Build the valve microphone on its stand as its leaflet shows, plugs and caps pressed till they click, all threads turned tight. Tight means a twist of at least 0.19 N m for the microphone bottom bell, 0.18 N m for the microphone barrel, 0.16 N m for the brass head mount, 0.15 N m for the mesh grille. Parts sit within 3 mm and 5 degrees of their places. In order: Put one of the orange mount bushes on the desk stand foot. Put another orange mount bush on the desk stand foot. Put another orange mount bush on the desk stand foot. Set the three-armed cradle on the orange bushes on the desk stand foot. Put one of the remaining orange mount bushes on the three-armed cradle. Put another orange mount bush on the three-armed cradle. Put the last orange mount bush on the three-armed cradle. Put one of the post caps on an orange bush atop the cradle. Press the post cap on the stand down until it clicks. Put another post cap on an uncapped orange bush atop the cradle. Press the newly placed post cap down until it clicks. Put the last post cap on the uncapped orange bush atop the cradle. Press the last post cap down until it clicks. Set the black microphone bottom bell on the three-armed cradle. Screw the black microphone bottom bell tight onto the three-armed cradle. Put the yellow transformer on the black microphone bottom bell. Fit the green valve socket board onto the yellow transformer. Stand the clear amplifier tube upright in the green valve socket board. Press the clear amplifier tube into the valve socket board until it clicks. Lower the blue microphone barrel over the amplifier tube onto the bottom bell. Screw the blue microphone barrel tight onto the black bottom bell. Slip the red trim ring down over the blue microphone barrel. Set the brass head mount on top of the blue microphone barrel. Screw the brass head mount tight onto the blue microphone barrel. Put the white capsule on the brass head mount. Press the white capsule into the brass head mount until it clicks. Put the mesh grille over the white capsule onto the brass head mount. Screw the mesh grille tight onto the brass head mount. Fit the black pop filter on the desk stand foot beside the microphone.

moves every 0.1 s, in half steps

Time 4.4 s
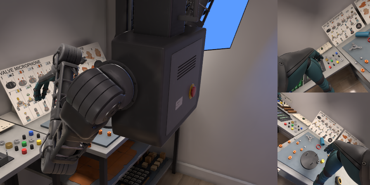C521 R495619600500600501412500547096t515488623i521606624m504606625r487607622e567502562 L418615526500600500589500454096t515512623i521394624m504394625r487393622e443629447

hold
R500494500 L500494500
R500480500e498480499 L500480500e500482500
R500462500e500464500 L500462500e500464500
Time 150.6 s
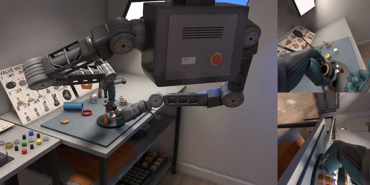C521 R481674596443563553432499427004t514532624i516559625m506544574r490540566e610626579 L468654607500600500504500400049t515486624i524422625m506422625r489457556e411586514

R506528502
Ri499503501
Rt502501500
Ri500504501
hold
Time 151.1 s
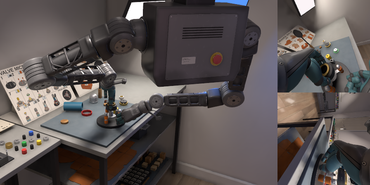C521 R481675596442562553432498427004t514533624i516559625m506544574r490540566e611625579 L468654608500600500504500400049t515486624i524422625m506422625r489457556e411586514

Ri499505501 L498502499504500501500
L498506499507502500500
Rt503500500i499505501 L497508498507502500500
L496510499
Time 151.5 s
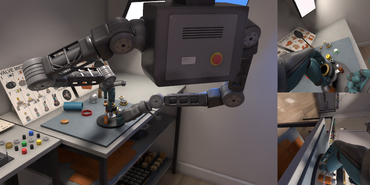C521 R481675596442562553432498427004t514533624i516559625m506544574r490540566e611625579 L468656608500600504503504400049t515486624i524422625m506422625r489457556e411586513

Ri499506502 L497512500503500500500
L500512500
Rt504500500
hold
Ri499507502
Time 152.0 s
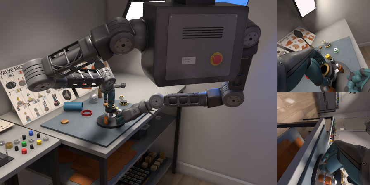C521 R481675596442562552432498427004t514533624i516559625m506544574r490540566e611625579 L468657608500600505503504400049t515486624i524422625m506422625r489457556e411587513

hold
Ri499508502 L498502499500504500500
Rt505500501 L498502499500532500500t502479497i498512498m500510498
L500502497498564499500t502480497m500509498
Ri499508502 L498502499498576499500t502481497i498511498
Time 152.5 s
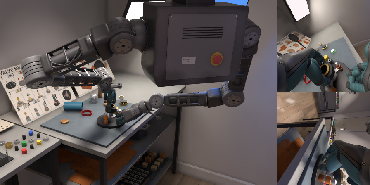C521 R481675596442562552432498427003t514533624i516560625m506544574r490540566e611625579 L468657608501600504482504402049t516486624i524422625m506422625r489457556e410583513

Ri499509502 L498502499500572500500e483454524
L498502499500564500500t501481497
Rt506499500 L497502500500560500500
L497502500500560500500
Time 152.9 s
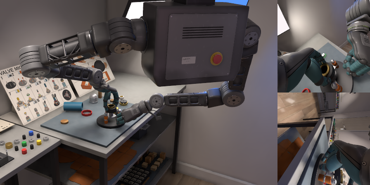C521 R481675596442562553432498427003t514534624i516560625m506544574r490540566e611625579 L468657608502600503440504420049t517487624i523422625m506423625r489457556e407575518

Ri499509502 L497502500500562500500t499481497
L497502500498562499500
Rt506498500 L500502500498566499500
Ri499510502 L500502500500582500500
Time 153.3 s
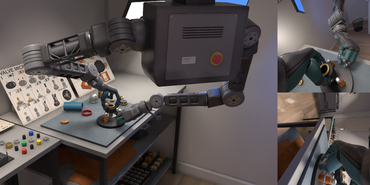C521 R481675596442562553432498427003t514533624i516560625m506544574r490540566e611625579 L468657608504600501412504454049t517487624i523422625m506423625r489457556e408576524

Rt507498500 L500502500500600500500t498482498m500508499
L500502500500612500500e534526590
Rt507499501i499511502 L500502500498614499500
L499502502498614499500
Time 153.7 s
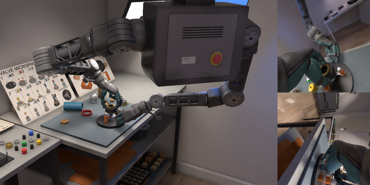C521 R481675596442562553432498427004t514533624i516560625m506544574r490540566e611625579 L468657608504600499403504525049t516486625i523422625m506422626r489457556e414581540

L502502501499614502500e551508598
Rt507498501 L502502501499616502500e550494595
L500500500499610502500t498482497i499510499m501508498
Ri499511502 L500500500499576502500
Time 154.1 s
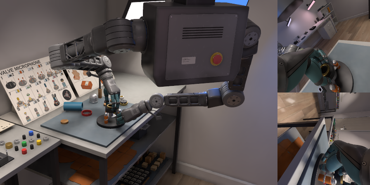C521 R481675596442562553432499427003t514534624i515560625m506544574r490540566e611626579 L468657608502600497449504586049t515486625i523422625m506422626r489457556e423581558

Rt508497501
hold
Rt508496501
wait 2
Ri499511503 Lt500485498i499509498m500508498
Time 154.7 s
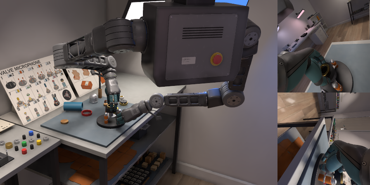C521 R481675596442562553432499427003t514534624i516561625m506544574r490540566e611626579 L468657608501600496462504592049t514486624i524422626m507422626r489457556e425581560

L498502499500498500500t500494499i500504499m500503499
Rt509495502 L498502499500490500500t500501500i500499500m500499500
L498502499500476500500t500503500i500497500m500497500e490496490
Rt509496501i499513502 L498502499500444500500t500504500i499495500m500496500
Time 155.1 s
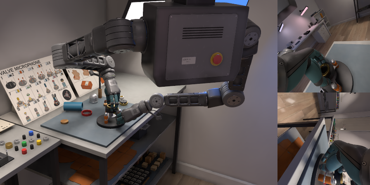C521 R481675596442562553432499427003t514534625i515560626m506544574r490540566e611626579 L468658608501600497451504587055t514489624i524419625m507419626r489457556e424581559

Rt509495501 L497502500502412501500t501505500i499495500m500495500r500501504
L496500499502392501500t501502500i499496500r500501505
Ri499513502 L497500498502388501500i500499500m500499500r501501505e451490413
L497500498500388500500r501501505
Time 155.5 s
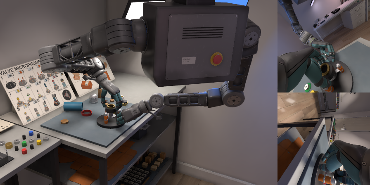C521 R481675596442562553432499427003t514534624i515560626m506544574r490540566e611625579 L468658609502600499405502531062t515491624i523415625m507415625r490458561e416581545

L498500496500390500500r500501505
Rt510494501 L500500497500392500500i500501500r500501504
Ri499513502 L500500497502396501500
L500500497502410501500e478470442
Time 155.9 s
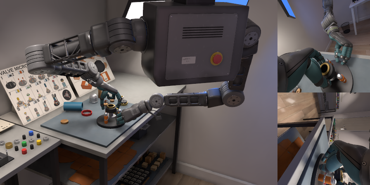C521 R481675596442562553432499427003t514533624i516560625m506544574r490540566e611625579 L468658609502600500409502459061t515491624i523416625m507416626r490460566e409577528

Rt510494501i499514502 L501500496502424501500
L501500498500432500500
L502500497500436500500e501512461
L502500497500436500500e507532456
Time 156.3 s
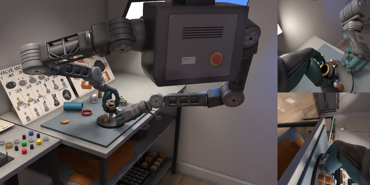C521 R481675596442562553432499427004t515533624i516560625m506544574r490540566e611625579 L468658608501600501438501422061t515491624i523416625m507416626r490460566e407575520

L501502496500434500500e514546456
Rt504501500i500501500 L500500500500432500500e520552462
Rt502509497i501491497m500500497r500500498 L500500500499424502500
Rt503517494i503484494r500500497 L500500500500414503500
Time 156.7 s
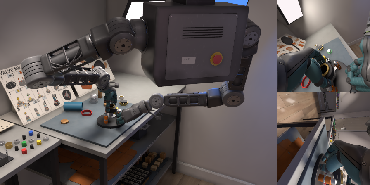C521 R480675596442562553432498427000t515537623i516559624m506544573r490540565e611625579 L468658608501600500484500401061t515491624i523416625m507416626r490460566e410584513

Rt503519493i503481493m500500497r500500497 L500500500500402503500
Rm500500497r500500497 L502500501502394501500
Rt501507497m500500497r500500497 L506500502500390500500
Rt499488504i499506502m500500502r500500504 L506500502499388502500
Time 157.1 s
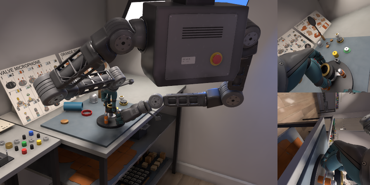C521 R480675595442562552432498427000t516545620i516555624m506544569r490540561e610625579 L467657608501600501555501416061t515491624i523416625m507416626r490460566e420601514

R514526505i499507502m500500502 L506500502499388502500
Ri499508503m500500502 L506502502499388502500e600580559
Rt500493502i499507502m500500502 L506502499497416500500
Rt500494502i499506502 L503500500497458500500
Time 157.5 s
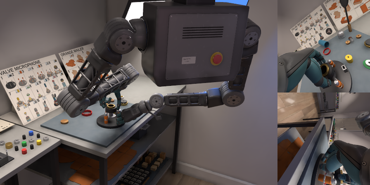C521 R481675596442562552432498427002t514534624i516560625m506544573r490540566e611625579 L468658608501600501595500468061t515491624i523416625m507416626r490460566e439616524

Rm500500502
Rt501496501 L500500500499500502500
Ri499506502
Rt502497501i499507502 Lt500499500i500501500m500501500
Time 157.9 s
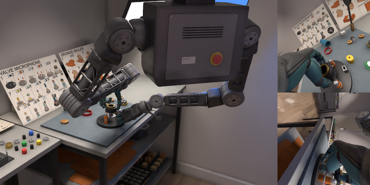C521 R481675596442562553432498427005t514532625i516559625m506544574r490540566e611625579 L468658608500600500595500470061t515491624i523416625m507416626r490460566e440617525

Lt500495500i500505500m500505500
hold
Rt503498500i499508501 Lt500495500i500505500m500505500
Lt500499500i500501500m500501500
Lt500493500i500503500m500504499r500500499
Rt503498501i499508502 Lt501486498i500506499m499507498r500500497
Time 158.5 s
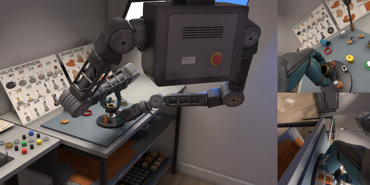C521 R481675596442562553432498427005t514532624i516560625m506544574r490540566e611625579 L468658608500600500595500469054t515488624i524420625m507419626r490460566e440617525

Rt504499501 Lt501482498i499508499m499509498
Lr500500497
L500502497500528500500t501482497i499509499m500510498r500500497
L498502499500572500500
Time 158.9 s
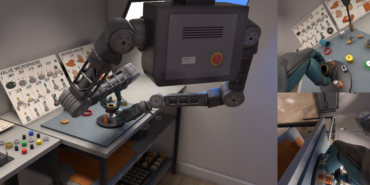C521 R481675596442562553432498427004t514533624i515561625m506544574r490540566e611625579 L468658608500600501593500464050t515485624i523421625m506420625r490460562e439616524

L498502496498602499500r500500497e405430451
Rt505498501 L498502496498612499500t500482497
Ri499508502 L498504496498614499500r500499497
Rt505498500 L498504496500616497500
